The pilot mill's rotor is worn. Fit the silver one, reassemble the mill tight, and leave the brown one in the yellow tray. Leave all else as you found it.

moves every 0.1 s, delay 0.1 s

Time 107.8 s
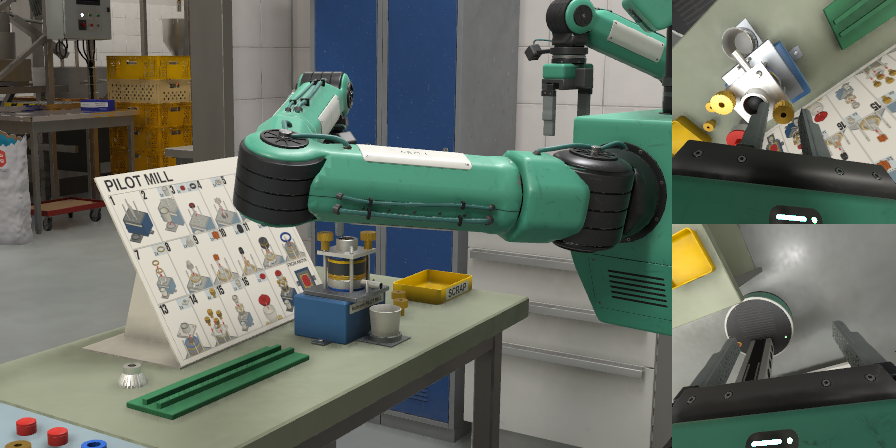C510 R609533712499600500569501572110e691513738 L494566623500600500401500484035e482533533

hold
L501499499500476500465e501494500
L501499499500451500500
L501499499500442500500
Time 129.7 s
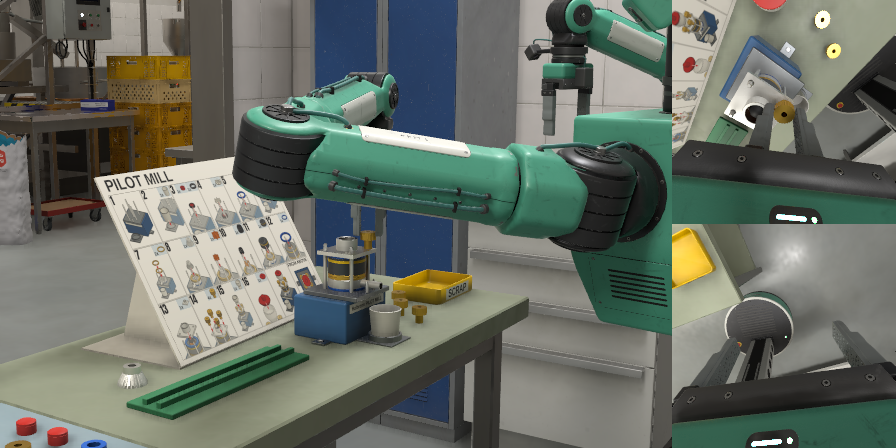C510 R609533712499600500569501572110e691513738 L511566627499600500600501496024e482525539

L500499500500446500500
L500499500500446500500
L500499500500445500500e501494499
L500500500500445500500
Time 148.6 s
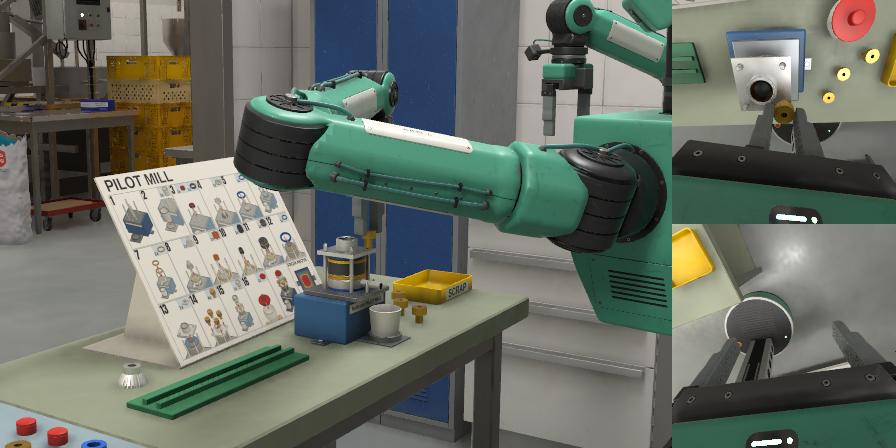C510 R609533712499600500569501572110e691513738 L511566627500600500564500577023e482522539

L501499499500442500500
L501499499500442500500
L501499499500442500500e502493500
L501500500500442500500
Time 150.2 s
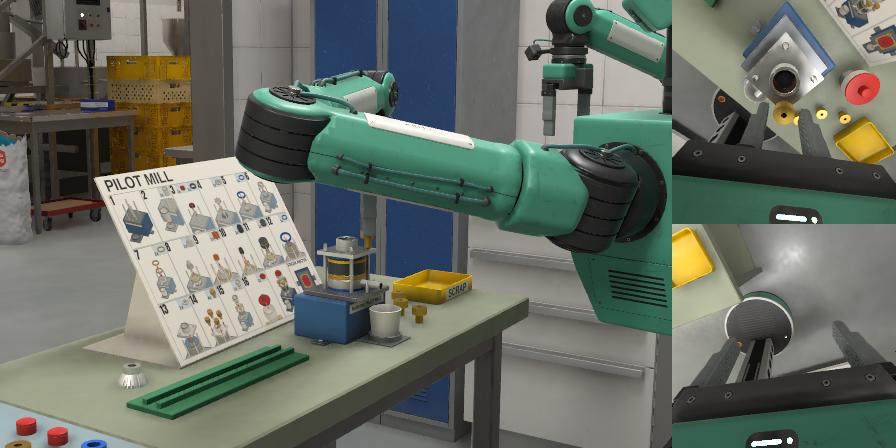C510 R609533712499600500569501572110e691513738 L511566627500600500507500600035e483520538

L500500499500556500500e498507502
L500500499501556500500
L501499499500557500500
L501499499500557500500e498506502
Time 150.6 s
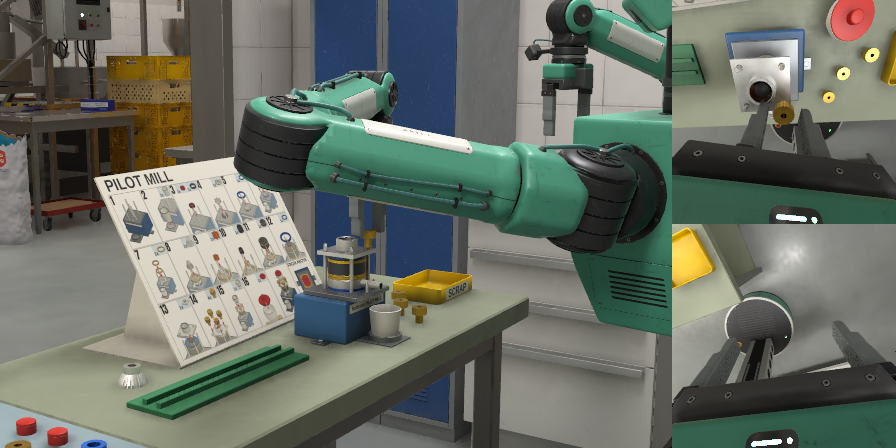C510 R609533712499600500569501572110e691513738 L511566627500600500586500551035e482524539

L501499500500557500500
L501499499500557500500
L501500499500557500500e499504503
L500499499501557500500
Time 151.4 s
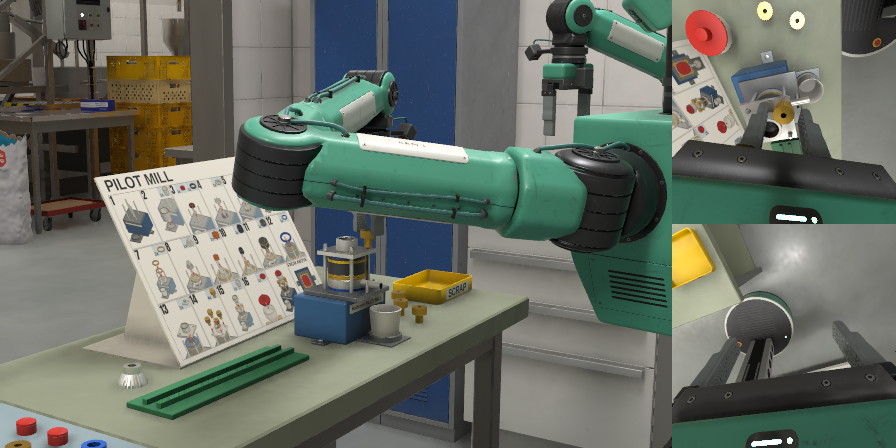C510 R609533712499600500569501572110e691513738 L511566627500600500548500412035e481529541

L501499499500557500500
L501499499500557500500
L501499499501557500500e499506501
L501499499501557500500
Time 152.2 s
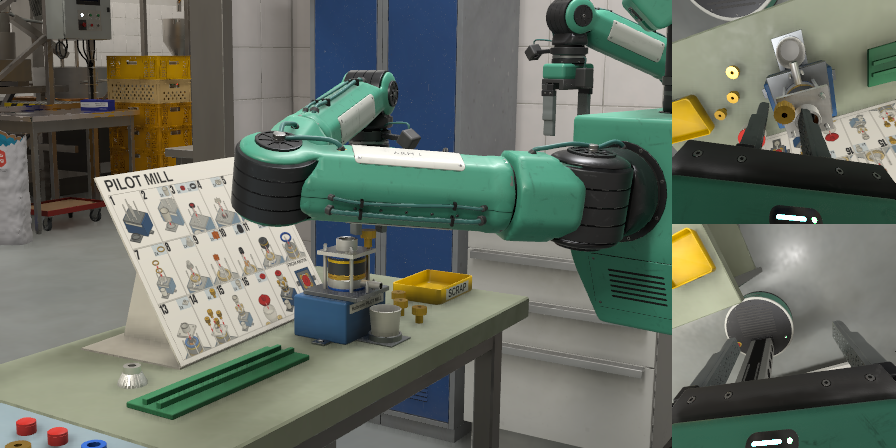C510 R609533712499600500569501572110e691513738 L511566627500600500412500452035e480534542

hold
L500499499500477500464e501494499
L500499500500454500500
L501499500500446500500
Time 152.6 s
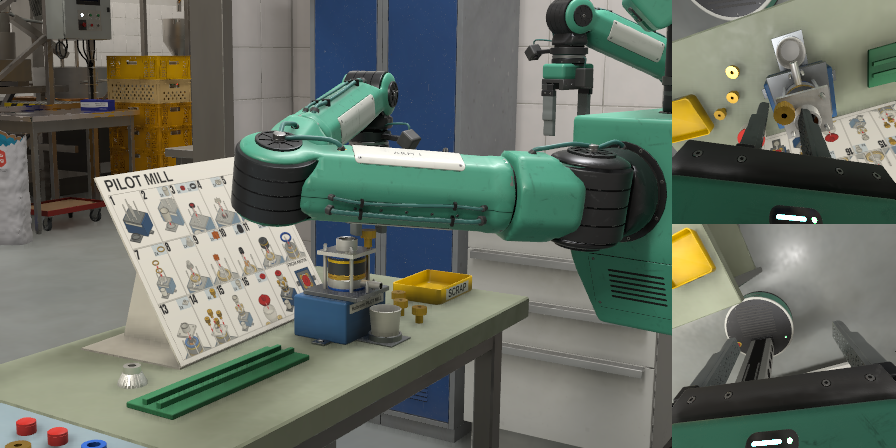C510 R609533712499600500569501572110e691513738 L511566627500600500419500442032e480533541

L501499499500446500500
L501499499500445500500e501493499
L501499499500445500500
L501499499500445500500
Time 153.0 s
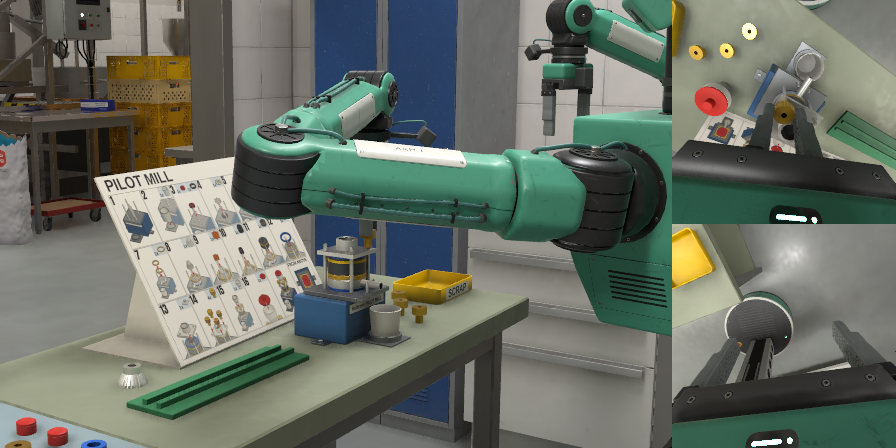C510 R608533712499600500569501572110e691513738 L511566627500600500487500401023e481531541

L501498499500445500500e501494500
L501498499500445500500
L501498499500445500500e501493499
L501497499500446500500
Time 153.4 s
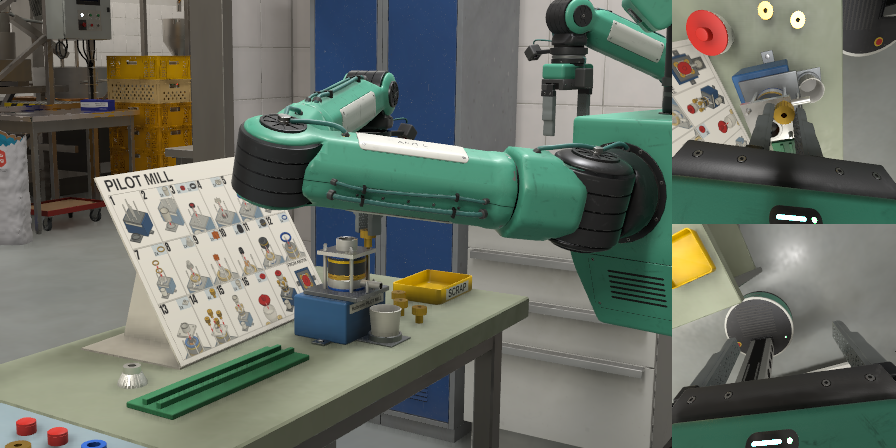C510 R609533712499600500569501572110e691513738 L511566627500600500565501424023e481528540

L501497499500446499500
L501497500500445499500e502491501
L501496500500445500500
L501496500500445500500
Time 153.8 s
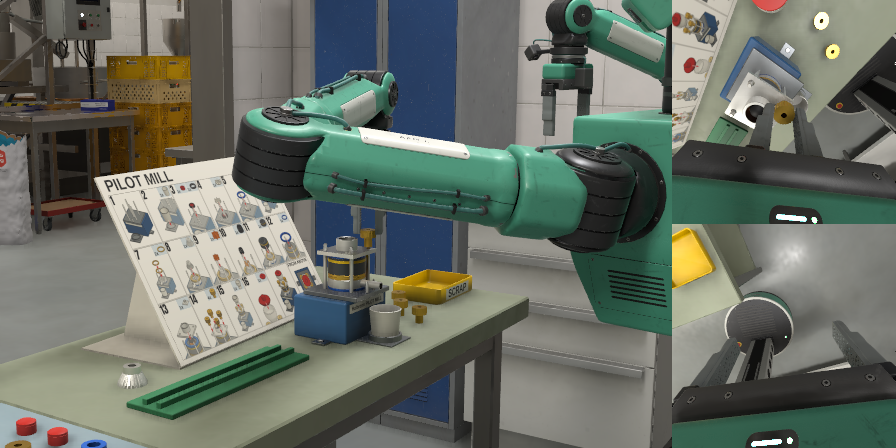C510 R608533712500600500569501572110e691513738 L511566627500600500600500495023e482525539

L501496499500445500500
L501495499500445500500e502491500
L501495499500445500500e502490500
L501495499500445500500e502491500
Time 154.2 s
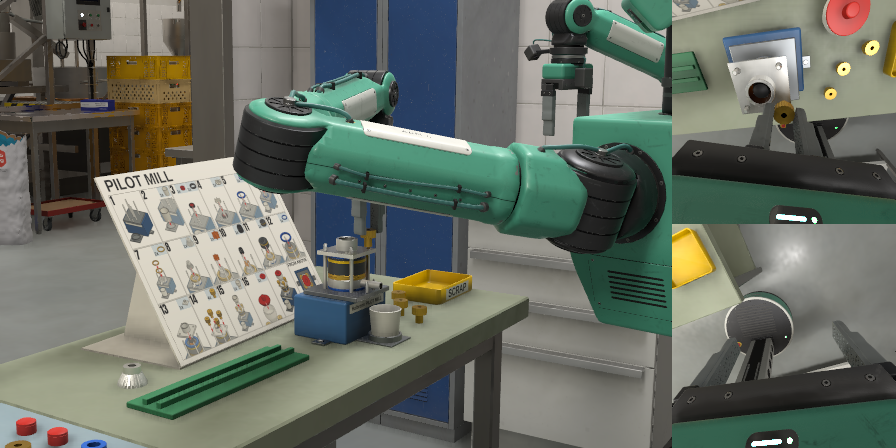C510 R608533712500600500569501572110e691513738 L511566627500600500571500571023e482523539

L501494499500445500500e502491500
L501497499500445500500e502492500
L501500500500449500500
L500500500500469500500
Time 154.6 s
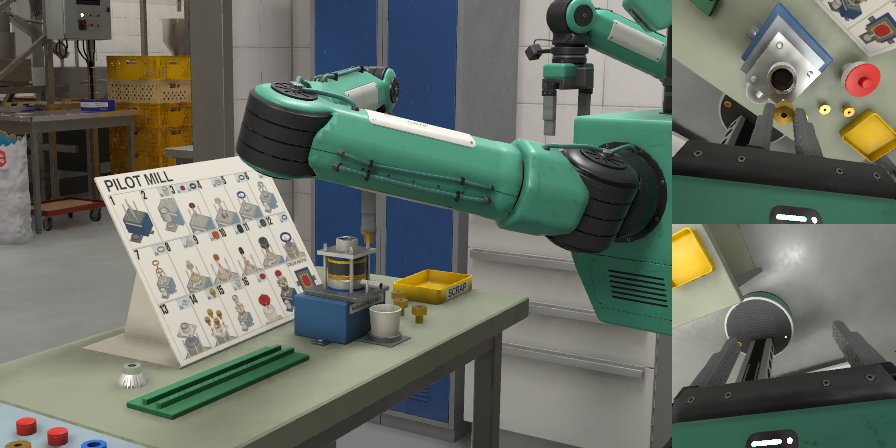C510 R609533712499600500569501572110e691513738 L511564627499600500495500600023e483519538

L500499499500489500500
hold
hold
L502485500500502500500
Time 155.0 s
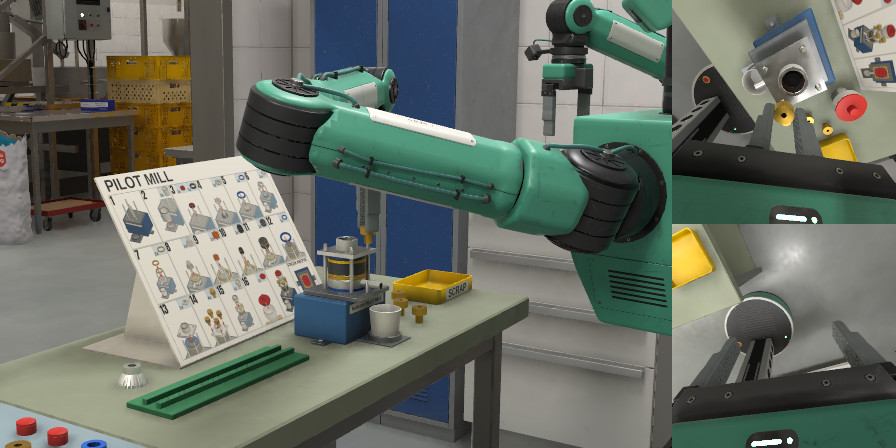C510 R609533712499600500569501572110e691513738 L511564627500600500467500595023e483518538

L504475503500505500500
L515484513500510500500
L526501523500516500500
L531516528500521500500e497497540
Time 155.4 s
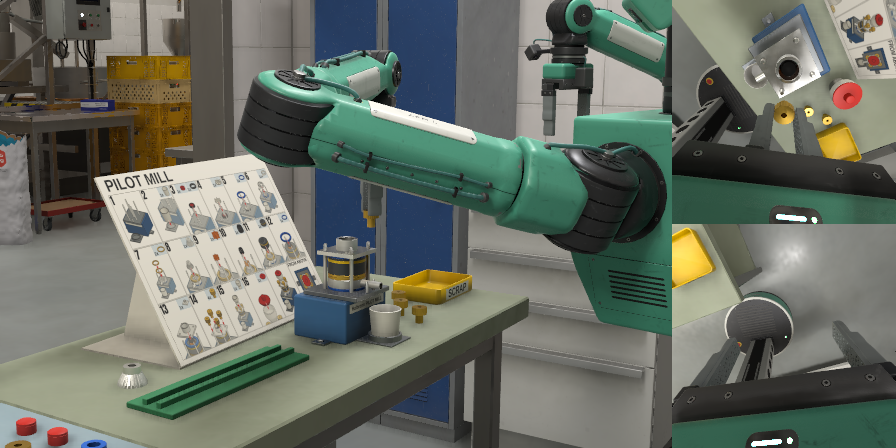C510 R609533712499600500569500572110e691513738 L513558629500600500475500597023e484515542

L532526529500525500500
L531531528501527499500
L530532527501527499500
L528535524501526500500
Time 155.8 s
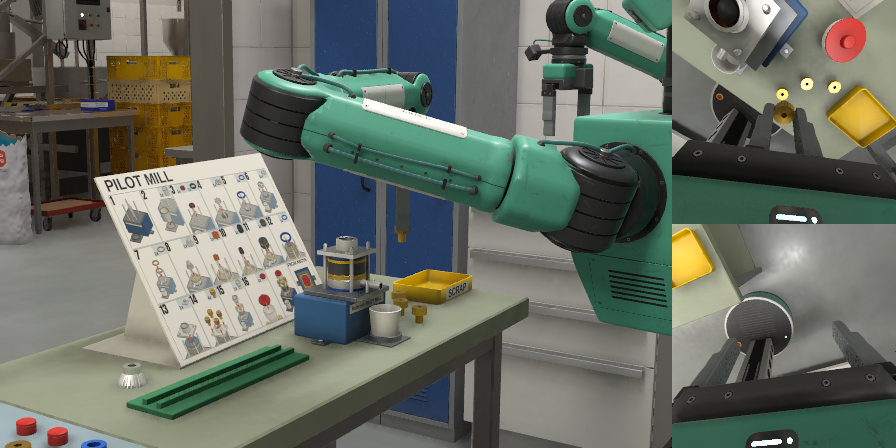C510 R609533713499600500569501572110e691513738 L527568642500600500511500599023e482516561

L524539520501525500500e501517536
L518542515500522500500
L512541509500518500500
L506534504501513500500
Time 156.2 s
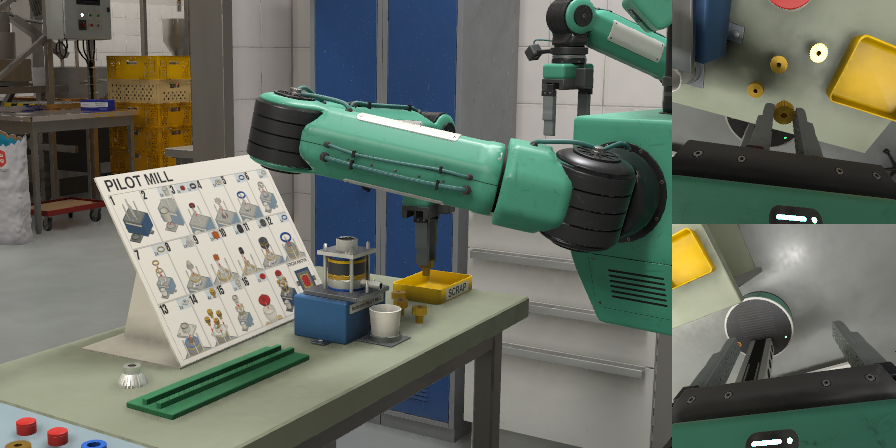C510 R609533713499600500569501572110e691513738 L537586652499600499547501588023e483524577

L502525500501508500500
L501513499
L501503499500501500500
hold
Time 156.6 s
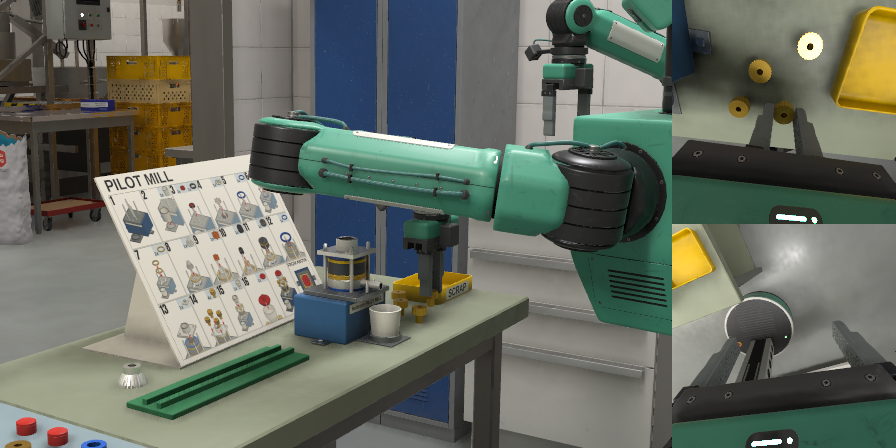C510 R609533712499600500569501572110e691513738 L539598654500600500558500581023e482531580

hold
hold
hold
L499499498
hold
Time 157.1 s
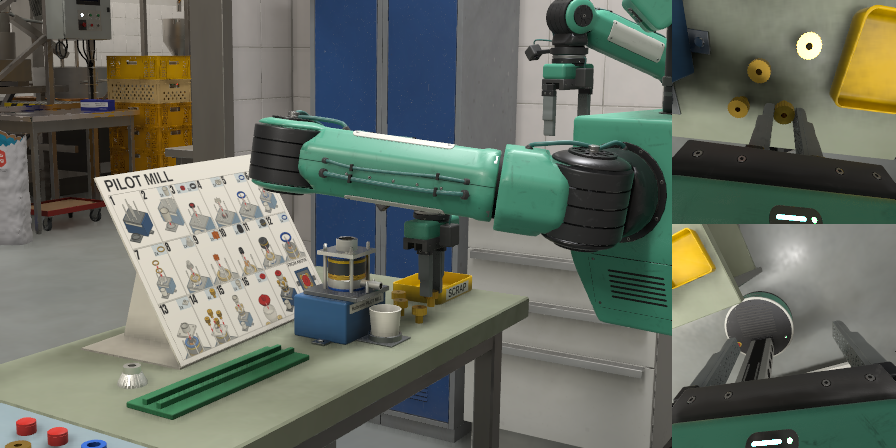C510 R609533713499600500569501572110e691513738 L539597654500600500559500581023e482530581

hold
hold
L500507499
L500514499
L500510499
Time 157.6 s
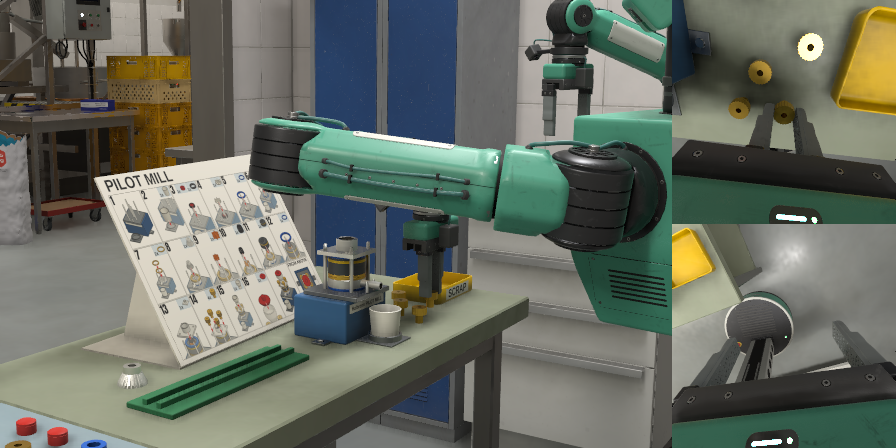C510 R609533713499600500569501572110e691513738 L538599653499600500559501581023e482531580

L500502499
L500500499
hold
L500500499500500500523
hold
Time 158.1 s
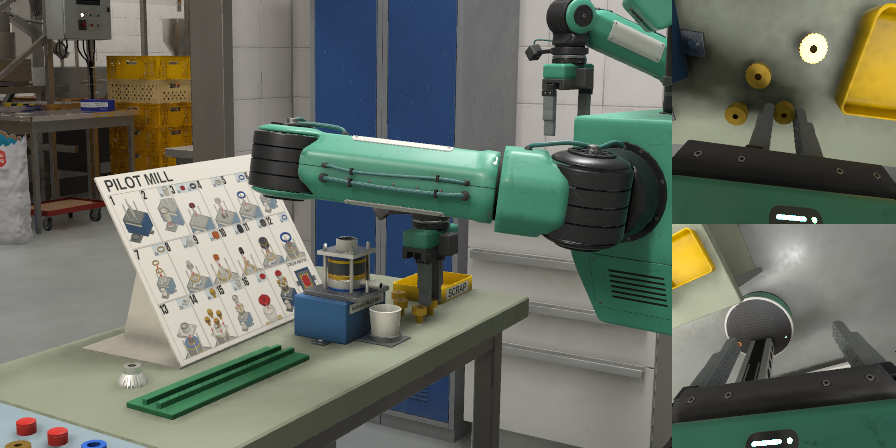C510 R609533713499600500569501572110e691513738 L538601653500600500559501581023e482533580

hold
hold
L500497499
L500485499501503500500e501489498
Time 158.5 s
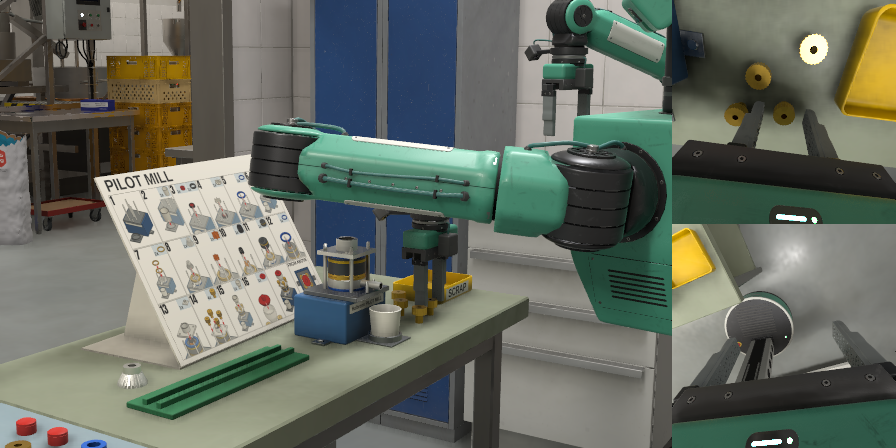C510 R609533713499600500569501572110e691513738 L538601653500600500559501581046e482533581

L499471498501507500500
L497458496500515500500
L493452493500523500500
L486451488500530500500
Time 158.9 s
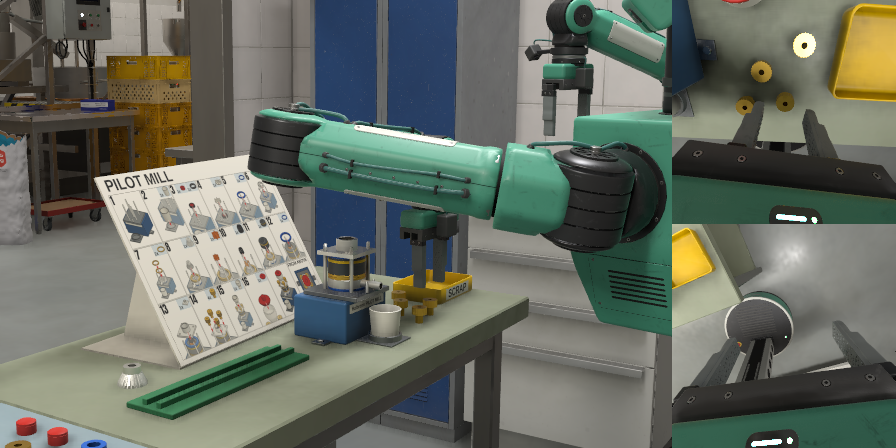C510 R609533713499600500569501572110e691513738 L538590653500600500568500573046e482527578

L479455483500535500500
L472462477500538500500
L466469472500540500500e497498460
L462476470500540501500e498502458
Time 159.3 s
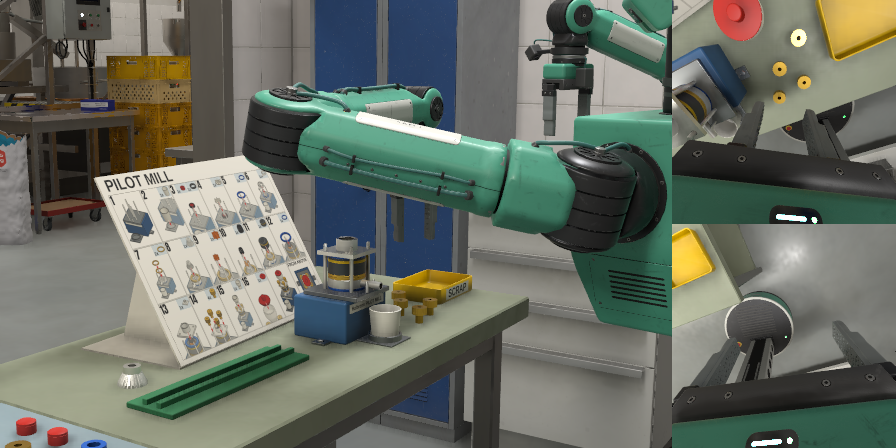C510 R609533713499600500569501572110e691513738 L529571646500600500595500531046e481522566

L461480469500539501500e499506457
L461483467499537500500
L462486469500534500500
L469504475500527501500
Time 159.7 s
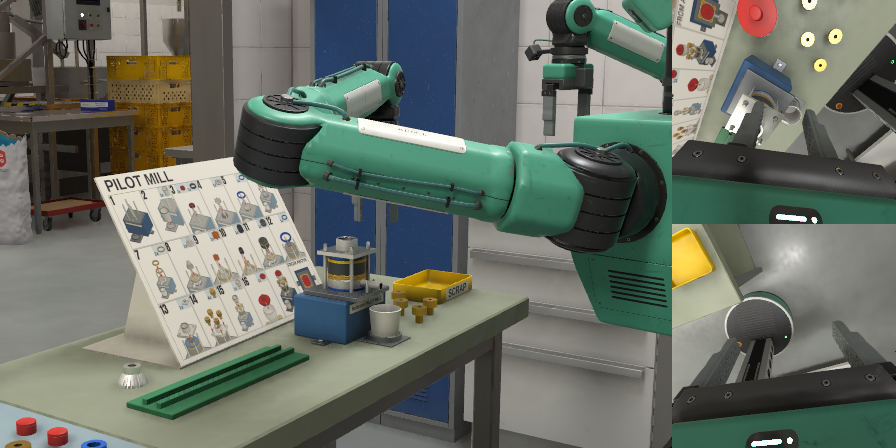C510 R609533712499600500569501572110e691513738 L512561633500600500596500473046e481524546

L479522482500520501500
L490527491500512501500
L498522497
L501513499
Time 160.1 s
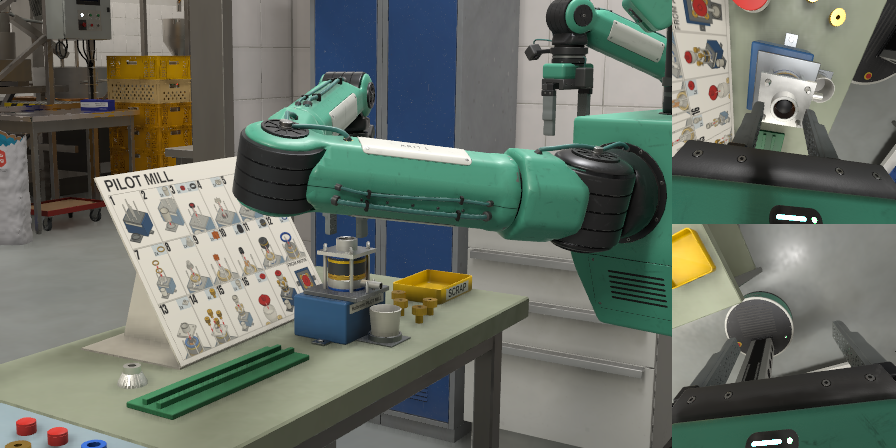C510 R608533712499600500569501572110e691513738 L502568625500600501583500445046e482530535

hold
hold
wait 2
L501499500
L502499501
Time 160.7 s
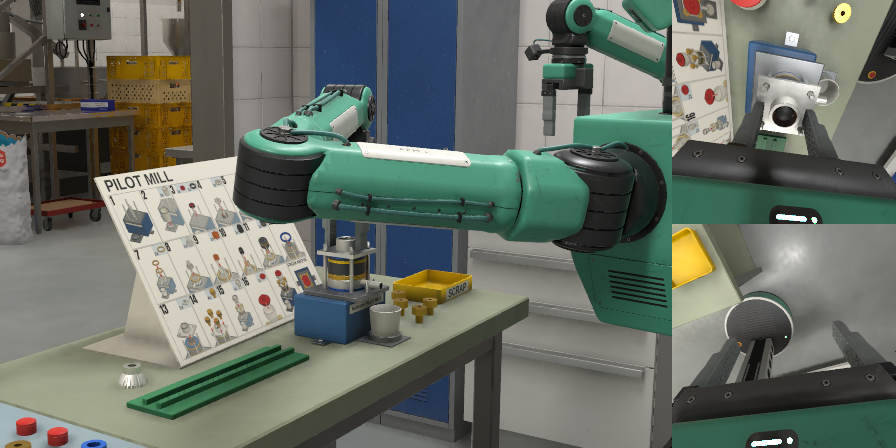C510 R609533712499600500569501572110e691513738 L502571625499600500583501444046e482532535

hold
hold
hold
L501499499500500500460
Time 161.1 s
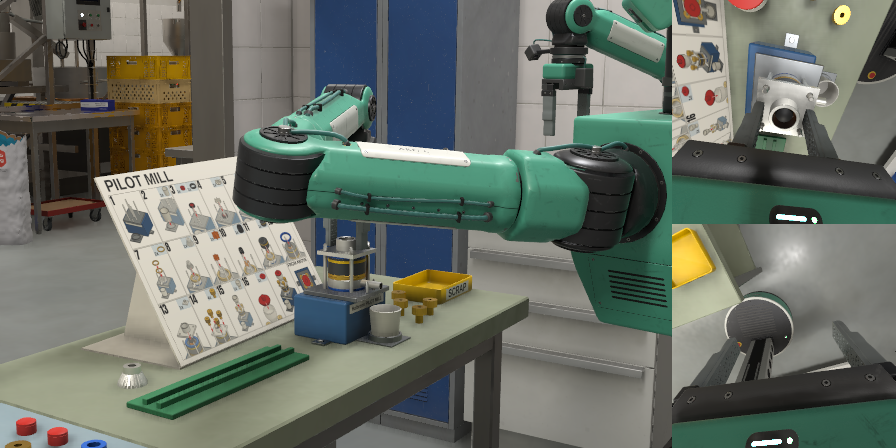C510 R609533712499600500569501572110e691513738 L502571625499600500583501444046e482532535

L501499499500500500460
L500499499500500500466
hold
L501492499e500495501
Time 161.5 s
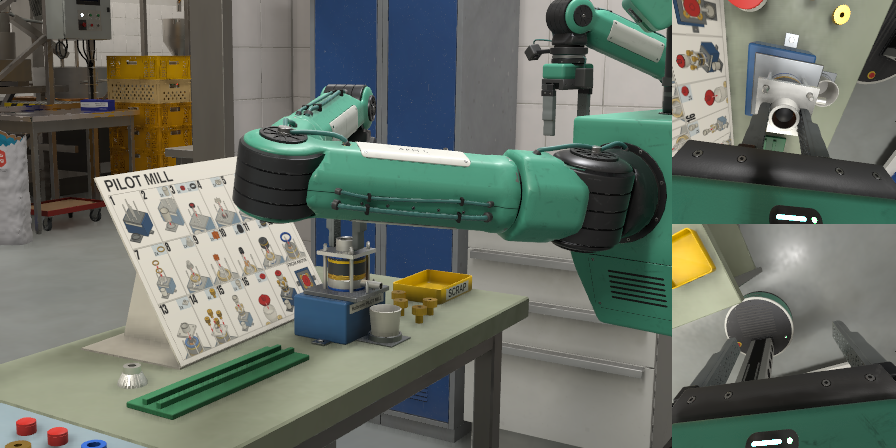C510 R609533712499600500569501572110e691513738 L502571625500600500583500444033e482532535

L501479499e501489504
L500470492e502489496
L498470479e505493484
L495482465e508501469
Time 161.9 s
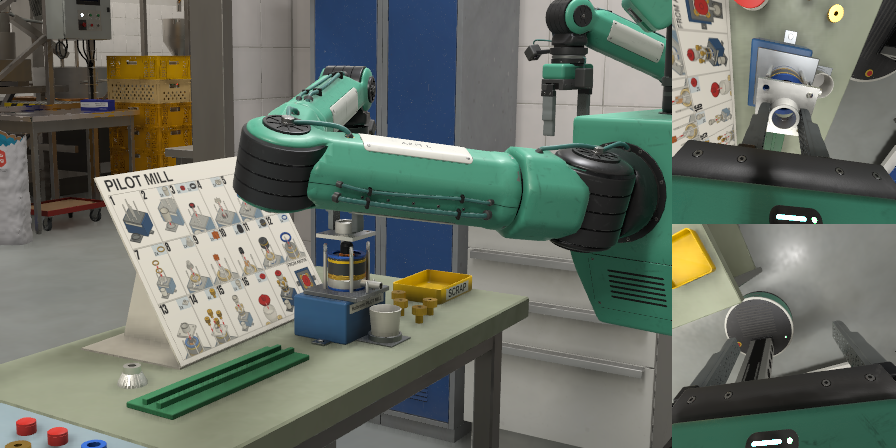C510 R609533713499600500569501572110e691513738 L502562623500600500583501444033e482529534

L494500455e512510458
L493512451e517513452
L493516451
L494515451
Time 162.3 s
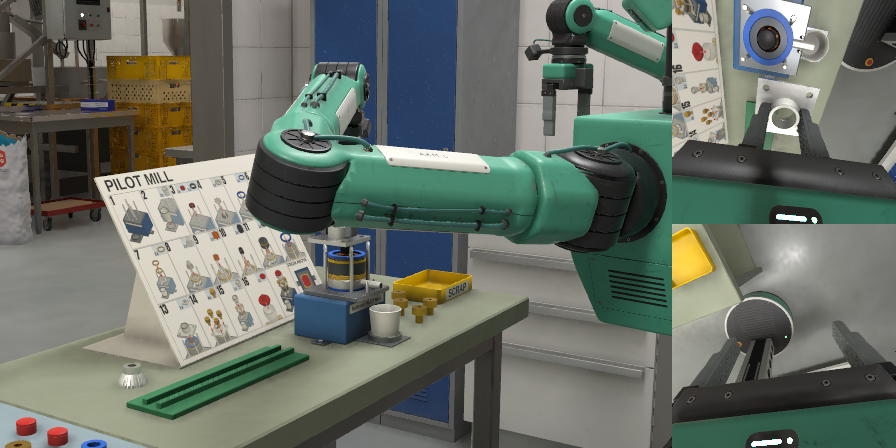C510 R608533712499600500569501572110e691513738 L498564603500600501583501444033e488531516

L494514452
L494518453
L494523455
L495529460
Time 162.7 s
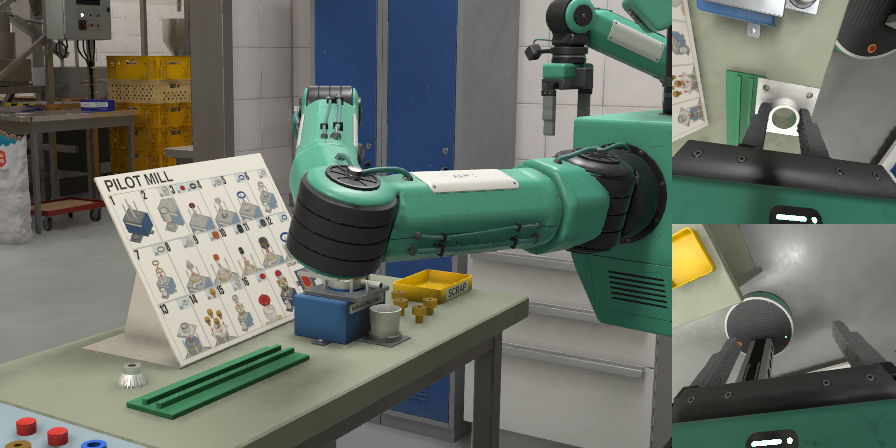C510 R609533712499600500569501572110e691513738 L495572582500600501583501444033e500539494

L496535468
L498540476
L499541485
L500536492
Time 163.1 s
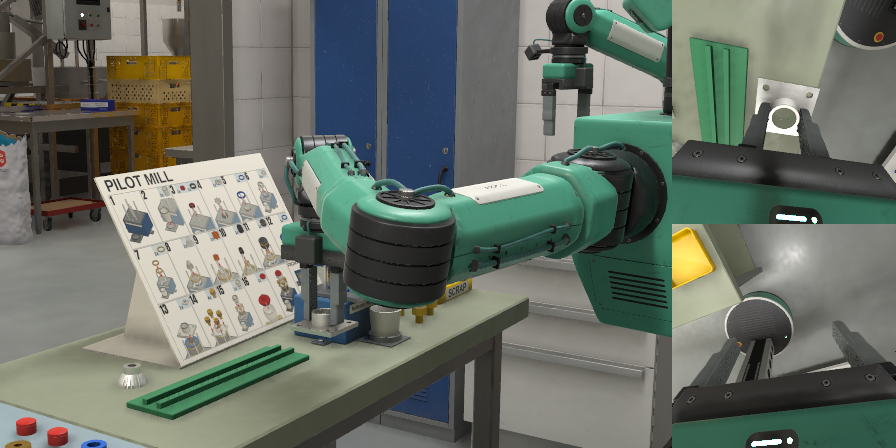C510 R608533712499600500569501572110e691513738 L493591569500600500583500444033e515543479

L501528497
L501518499
hold
hold
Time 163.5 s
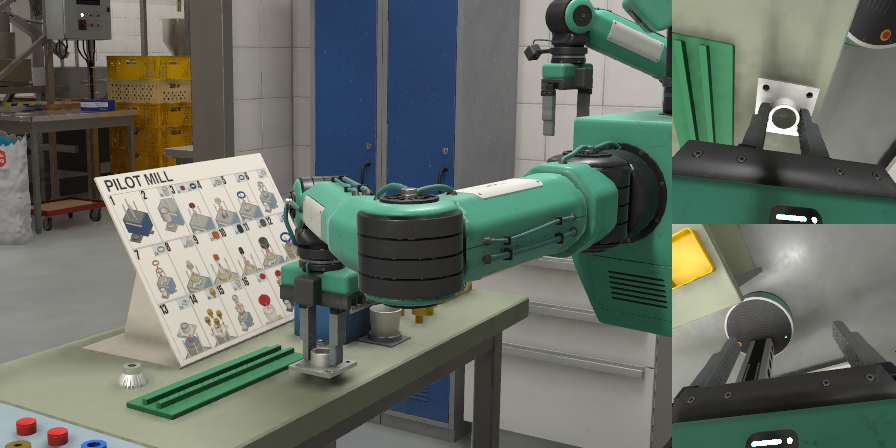C510 R608533712500600500569500572110e691513738 L493600568500600500583500444033e516543478

L502498500
hold
L501502500
L500509499
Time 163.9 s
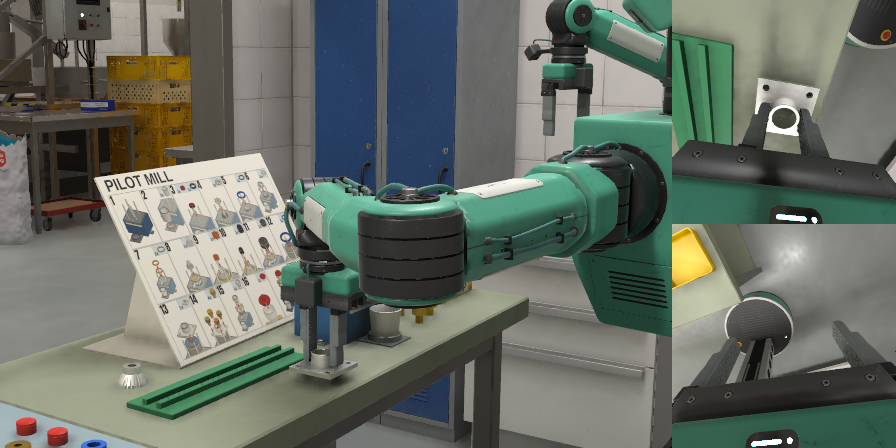C510 R608533712499600500569500572110e691513738 L493600568500600500583500444033e517543478

L501511499
hold
hold
hold
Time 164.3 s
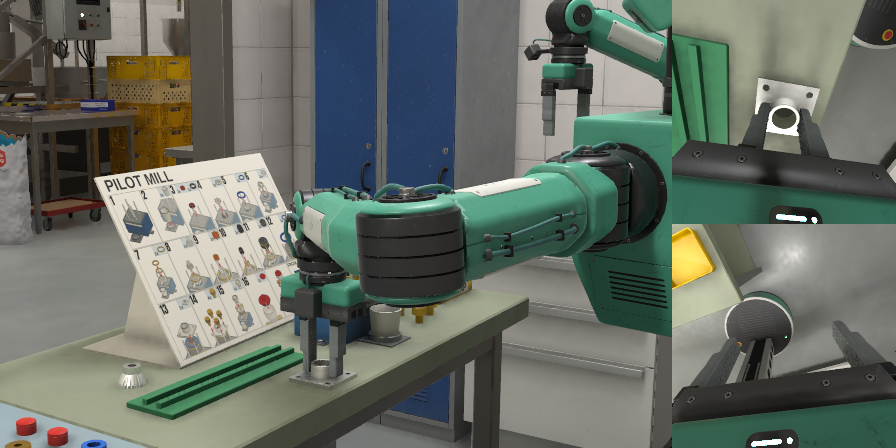C510 R608533712499600500569500572110e691513738 L493604568500600500583500444033e516543478

L501500500
hold
L501501499
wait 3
L501501500500500500540
L501501500500501500540
L501501499500501500533
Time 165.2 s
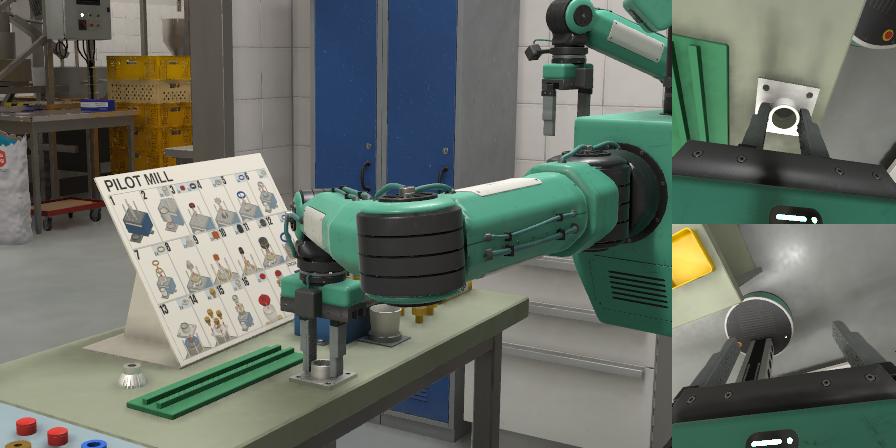C510 R609533712499600500569501572110e691513738 L493604568500600500583500445041e516543478

L501499499500500500500
hold
L501499500
L500492500
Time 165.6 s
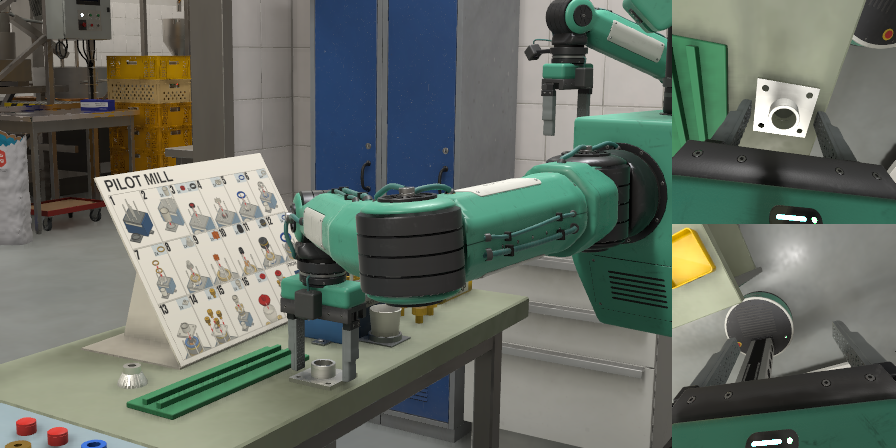C510 R608533712499600500569501572110e691513738 L493605568500600500583500444074e517543478

L500479500
L501466502
L502457506
L503454513
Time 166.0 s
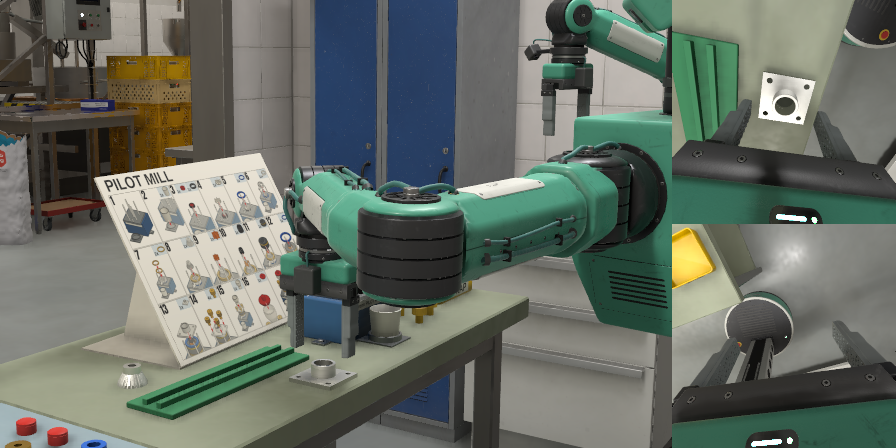C510 R608533712499600500569500572110e691513738 L493594569500600500583500444074e516543478

L504456523
L506462532
L507468540e463490541
Re499499500 L508473544e463485546
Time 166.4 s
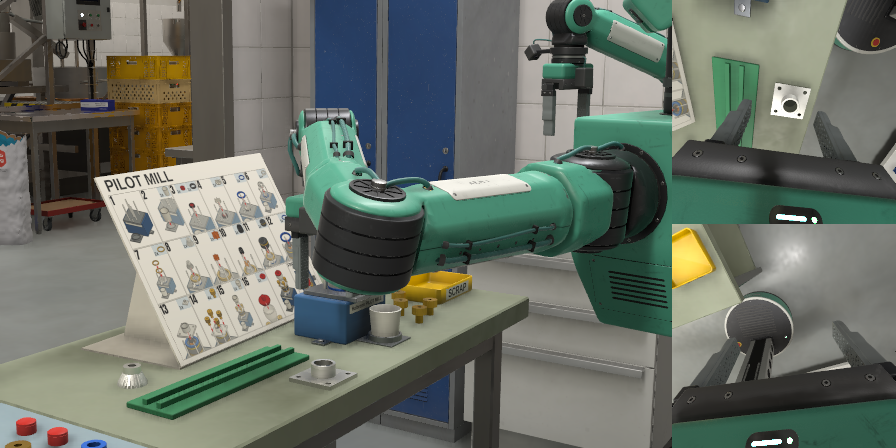C510 R608533712500600500569500572110e691513738 L495576580500600500583500444074e506542487

L508477546e466483548
L508478546500499500500e470482550
L509478546
L509478546
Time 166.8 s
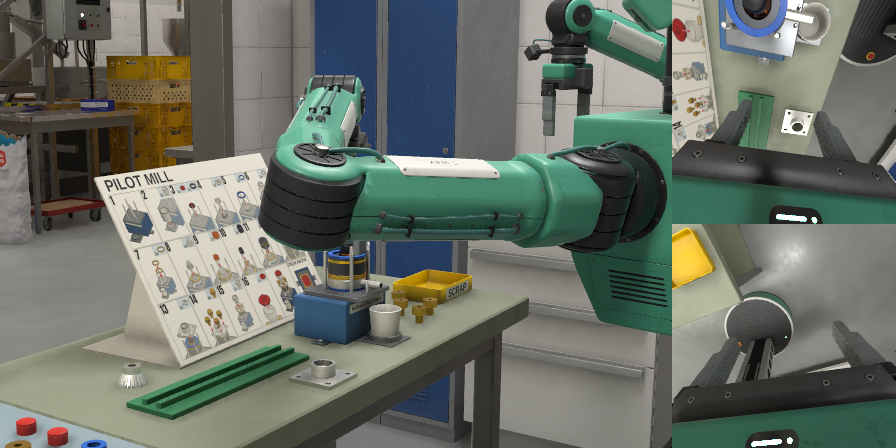C510 R608533712500600500569500572110e691513738 L498566600500600500583500445074e492535507

L508479546
L508490543
L507510538
L505528526
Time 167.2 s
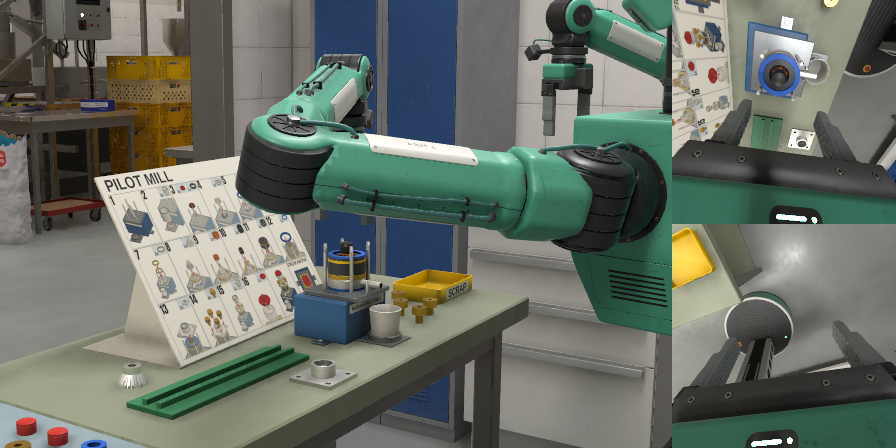C510 R609533712499600500569501572110e691513738 L501560620500600500583500445074e483528529

L503538511
L501536500e499512498
L501528497
L501517498
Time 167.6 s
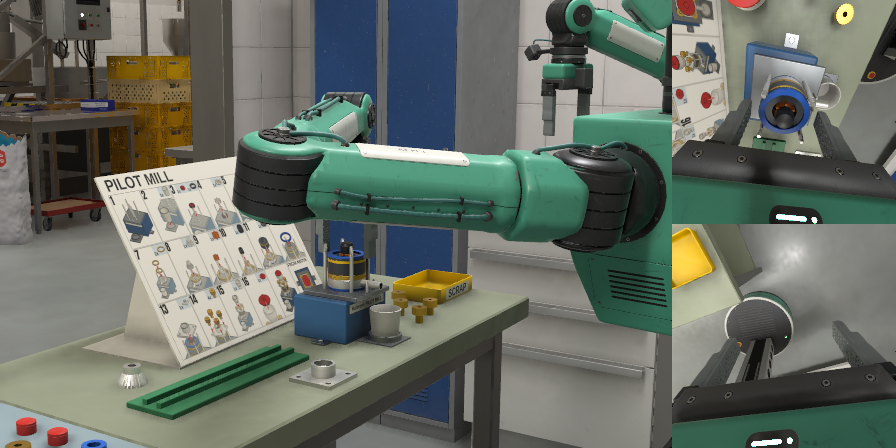C510 R608533712499600500569501572110e691513738 L502575625500600500583500445074e481532535

hold
L500501500
hold
L501499499
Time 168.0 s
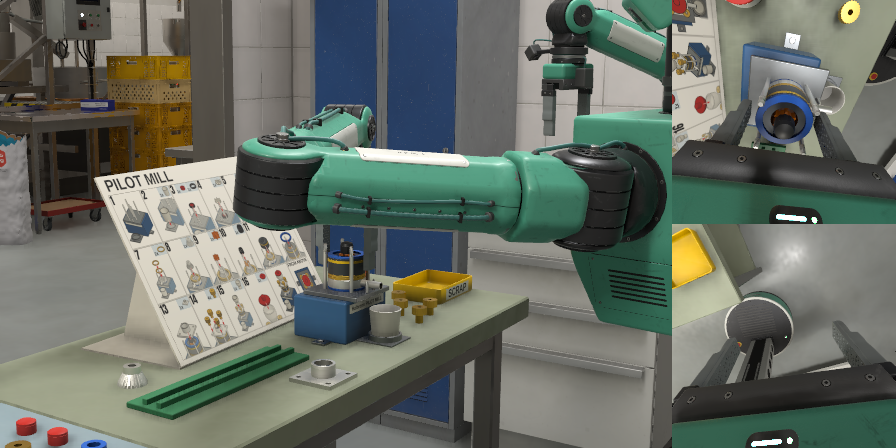C510 R609533712499600500569501572110e691513738 L502579625500600500583500445074e481534534

hold
hold
hold
L501499499
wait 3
L501499499500500500460
L501499499500500500460
L501499499500500500460
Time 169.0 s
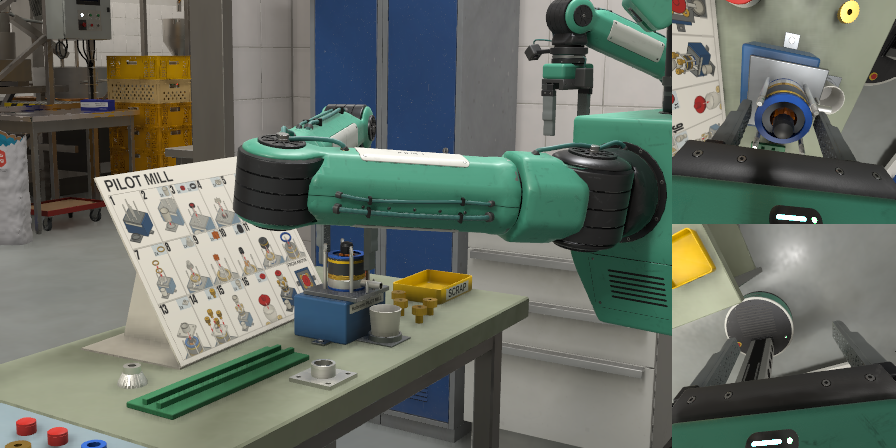C510 R609533712499600500569501572110e691513738 L502579625500600500583500445064e481534534

L501499499500500500490
L500491499500500500490
L500478499500500500490
L501463499
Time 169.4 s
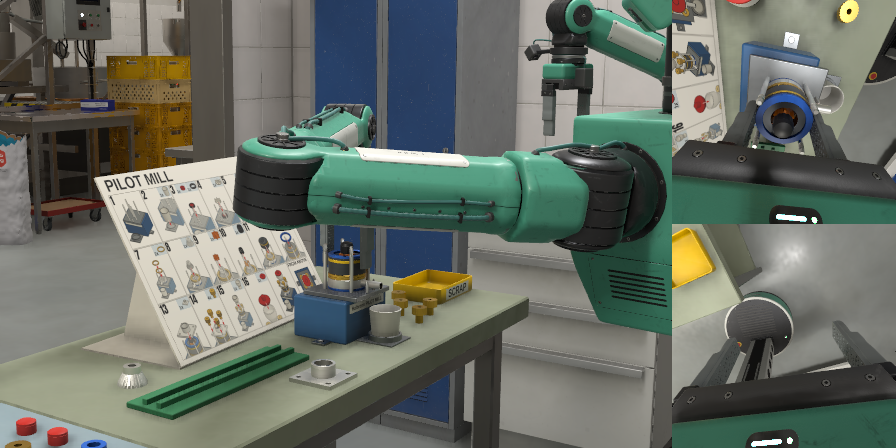C510 R608533712499600500569501572110e691513738 L502578625500600500583500445059e481534534

L502451497
L503458484500499500500e504486491
L505479465500498500500e509494471
L506499452500497500500
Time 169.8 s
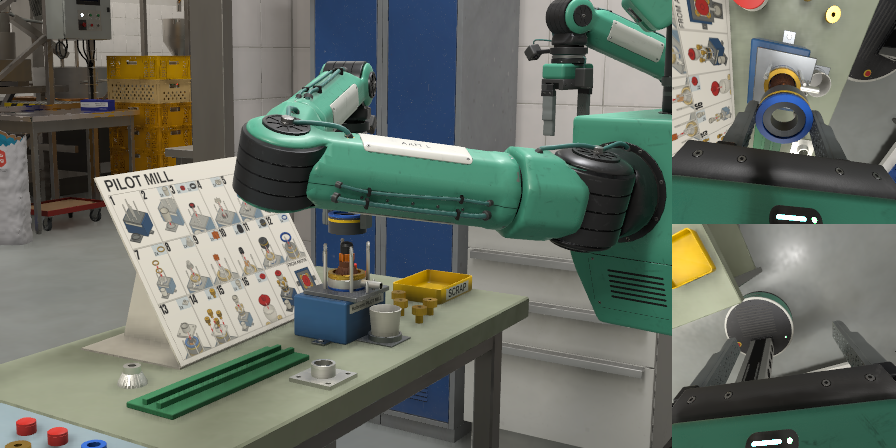C510 R609533713499600500569501572110e691513738 L503561622500600500584500445059e482528533

L506511448500496500500
L506522452500496500500
L506531459500496500500
L505539469499497500500
